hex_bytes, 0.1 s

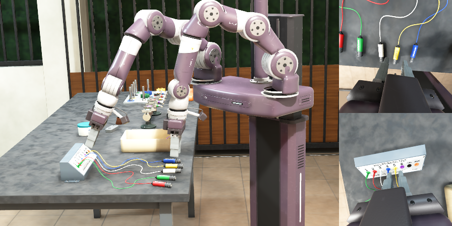R -305 548 1920, -41 91 3, 7 0 100, 19. L -4 581 1883, -9 100 1, 17 0 99, 37. Base. Camera 644, -1 23 97, 100 4 0

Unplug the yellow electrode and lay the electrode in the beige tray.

7FA8008757F97FE80DCCF80580087B8097F37F29BE800800800
